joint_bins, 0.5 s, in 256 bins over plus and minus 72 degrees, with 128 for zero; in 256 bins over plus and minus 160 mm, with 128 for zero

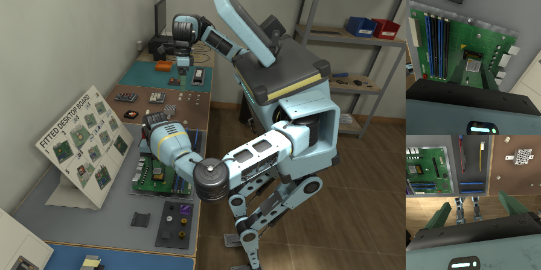R joints 143 41 -90 115 -64 97 -104, 402 -159 292, 0 0 -100, 0 -100 0, 110. L joints 100 28 -79 96 76 -96 -36, 510 115 59, -1 1 -100, 98 -20 -1, 36. Torso joints 416. Base. Camera 492 896 764, -15 -81 -57, -99 14 7

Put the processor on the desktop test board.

128 128 128 128 128 128 128 255 127 128 127 128 127 129 128 65 128 128 128 128
